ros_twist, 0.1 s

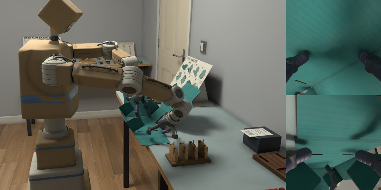R 477 -195 22, -26 66 -71, -96 -26 12, 60, tips 0 -38 137, 0 38 138. L 475 16 24, 25 -25 -94, 71 70 0, 72, tips 0 44 146, 0 -44 146. Base. Camera 83 -1463 589, 24 93 -27, 97 -24 2

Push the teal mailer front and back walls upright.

right_twist: {linear: {x: 0.000, y: 0.000, z: 0.000}, angular: {x: 0.00, y: 0.00, z: 0.00}}
right_gripper: {position: 0.060}
right_thumb: {thumb_x: 0.000, thumb_y: 0.000, thumb_z: 0.000}
right_index: {index_x: 0.000, index_y: 0.000, index_z: 0.000}
left_twist: {linear: {x: 0.003, y: -0.005, z: -0.037}, angular: {x: 0.00, y: 0.00, z: 0.00}}
left_gripper: {position: 0.072}
left_thumb: {thumb_x: 0.000, thumb_y: 0.000, thumb_z: 0.000}
left_index: {index_x: 0.000, index_y: 0.000, index_z: 0.000}
cmd_vel: {linear: {x: 0.000, y: 0.000}, angular: {z: 0.00}}
